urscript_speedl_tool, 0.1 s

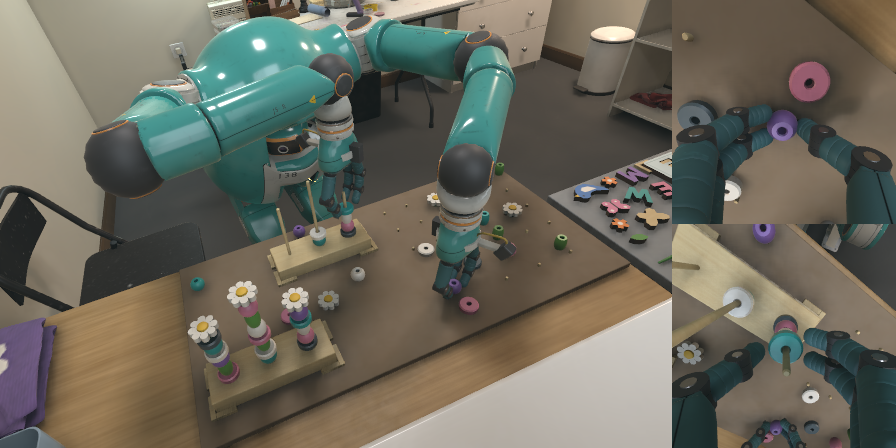R -40 460 592, -2 100 1, 51 0 86, 33, tips 0 -25 146, 12 25 147, -12 25 147. L 138 552 453, 0 100 0, -63 0 -78, 19, tips 0 19 146, 12 -18 147, -12 -16 146. Base. Camera 581, -8 65 75, 99 12 0

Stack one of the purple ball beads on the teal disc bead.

speedl(in_tool([0.001, -0.031, -0.146, 0.00, 0.00, 0.00]), a=5) # right
rq_move(188) # right
set_thumb([0.000, 0.000, 0.000]) # right
set_index([0.000, 0.000, 0.000]) # right
set_middle([0.000, 0.000, 0.000]) # right
speedl(in_tool([0.000, 0.000, 0.000, 0.00, 0.00, 0.00]), a=5) # left
rq_move(247) # left
set_thumb([0.000, 0.000, 0.000]) # left
set_index([0.000, 0.000, 0.000]) # left
set_middle([0.000, 0.000, 0.000]) # left
set_base([0.000, 0.000, 0.00])
